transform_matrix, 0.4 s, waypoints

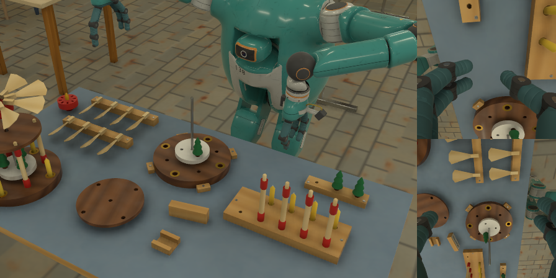R 471 -311 1141, -1 4 -100, -100 -5 0, 115, tips 0 -67 146, 12 65 146, -12 65 147. L 402 256 933, -7 -3 -100, 99 -8 -7, 32, tips 0 25 145, 12 -24 147, -12 -24 147. Base. Camera 1420 624 1709, -68 -43 -59, -53 85 0
right matrix: 0.045 -0.999 -0.006 0.471 -0.998 -0.045 0.040 -0.311 -0.040 0.005 -0.999 1.141; gripper: 0.115; thumb: 0.000 -0.067 0.146; index: 0.012 0.065 0.146; middle: -0.012 0.065 0.147
left matrix: 0.076 0.995 -0.071 0.402 0.996 -0.079 -0.031 0.256 -0.036 -0.068 -0.997 0.933; gripper: 0.032; thumb: 0.000 0.025 0.145; index: 0.012 -0.024 0.147; middle: -0.012 -0.024 0.147
base: 0.000 0.000 0.000

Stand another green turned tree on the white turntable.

right matrix: 0.045 -0.999 -0.007 0.471 -0.998 -0.045 0.039 -0.311 -0.039 0.005 -0.999 1.141; gripper: 0.116; thumb: 0.000 -0.068 0.146; middle: -0.012 0.065 0.146
left matrix: -0.005 0.998 -0.065 0.374 1.000 0.004 -0.010 0.346 -0.010 -0.065 -0.998 0.920
